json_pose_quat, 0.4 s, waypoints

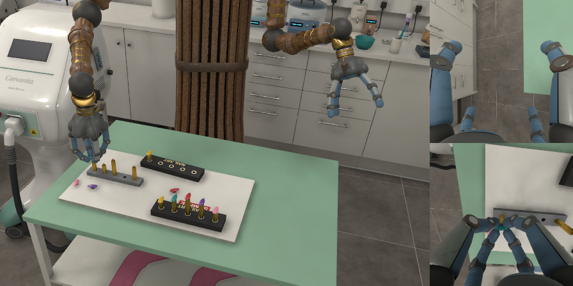R 608 -495 882, 0 0 -100, 88 47 0, 18, tips 0 -19 179, 18 0 179, 0 18 179, -19 0 179. L 624 439 1079, 54 19 -82, 31 -95 -2, 195, tips 0 110 179, 110 0 179, 0 -110 179, -110 0 179. Base. Camera 1797 -212 1721, -83 11 -55, 10 99 4
{"right": {"position": [0.608, -0.495, 0.882], "rotation": [0.000, -0.513, -0.858, 0.001], "gripper": 0.018, "thumb": [0.000, -0.019, 0.179], "index": [0.018, 0.000, 0.179], "middle": [0.000, 0.018, 0.179], "ring": [-0.019, 0.000, 0.179]}, "left": {"position": [0.624, 0.439, 1.079], "rotation": [0.057, -0.942, -0.147, -0.296], "gripper": 0.195, "thumb": [0.000, 0.110, 0.179], "index": [0.110, 0.000, 0.179], "middle": [0.000, -0.110, 0.179], "ring": [-0.110, 0.000, 0.179]}, "base": [0.000, 0.000, 0.000]}

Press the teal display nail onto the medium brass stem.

{"right": {"position": [0.608, -0.495, 0.866], "rotation": [0.000, -0.515, -0.857, 0.001], "gripper": 0.000, "thumb": [0.000, 0.005, 0.164], "index": [-0.016, 0.000, 0.155], "middle": [0.000, -0.015, 0.155], "ring": [0.015, 0.000, 0.156]}, "left": {"position": [0.625, 0.441, 1.079]}, "base": [0.000, 0.000, 0.001]}
